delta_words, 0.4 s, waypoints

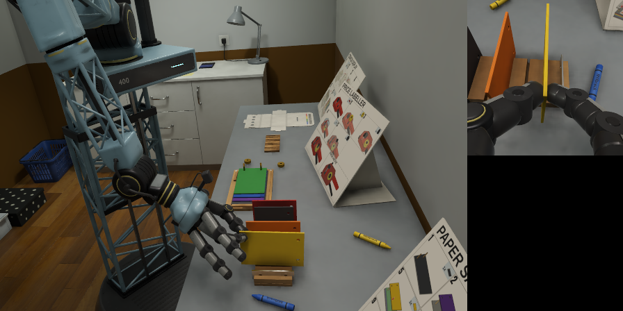R -40 583 760, 81 58 -10, -12 -1 -99, 0, tips 0 -12 175, 30 109 168, 0 9 177, -30 109 169. Camera 704, -4 44 90, 100 9 0

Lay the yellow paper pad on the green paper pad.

R left 1 up 89 away 7 tipnear 5 ccw 5 tipright 4t500522488i500487507m500465478r500488507
